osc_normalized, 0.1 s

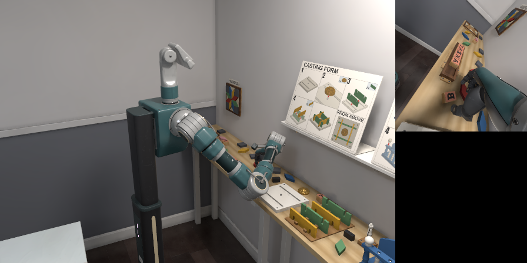R 510 -95 87, -1 1 -100, 27 96 1, 39, tips 15 10 124, 15 83 125, 6 44 74, -10 40 66, -21 39 59. Base. Camera -573 -1225 882, 49 79 -36, 84 -54 -2

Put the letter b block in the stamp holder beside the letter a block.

[0.002, -0.005, -0.003, 0.052, 0.091, -0.157, 0.19, 0.000, 0.000, 0.000, 0.000, 0.000, 0.000, 0.000, 0.000, 0.000, 0.000, 0.000, 0.000, 0.000, 0.000, 0.000, 0.000, 0.000, 0.000]
